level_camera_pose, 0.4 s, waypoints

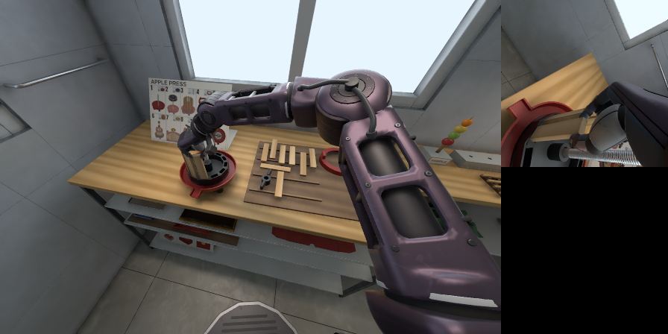R -173 348 402, 2 96 28, -100 0 7, 12, tips 11 21 105, 13 55 105, 5 37 53, -9 36 47, -18 35 43. Base. Camera 526, 0 70 71, 100 0 0
R457587351502596528400500507012t500500500i500500500m500500500r500500500l500500500 B500500500

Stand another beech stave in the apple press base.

R453587351508596527404500528000t502509498i501491497m500500501
